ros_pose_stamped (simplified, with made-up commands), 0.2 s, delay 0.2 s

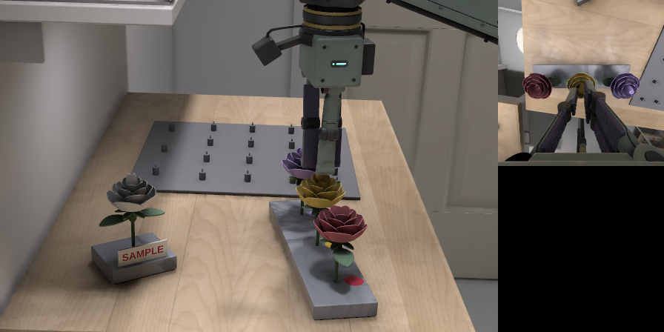R 620 240 984, 0 0 -100, 16 -99 0, 11. Base. Camera 702 1134 1327, 0 -93 -37, -100 -1 3
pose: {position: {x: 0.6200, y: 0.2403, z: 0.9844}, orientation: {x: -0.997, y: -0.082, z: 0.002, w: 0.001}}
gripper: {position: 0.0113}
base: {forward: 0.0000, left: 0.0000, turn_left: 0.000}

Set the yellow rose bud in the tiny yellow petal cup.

pose: {position: {x: 0.6200, y: 0.2404, z: 0.9778}, orientation: {x: -0.997, y: -0.082, z: 0.002, w: 0.001}}
gripper: {position: 0.0103}
base: {forward: -0.0001, left: 0.0001, turn_left: 0.000}
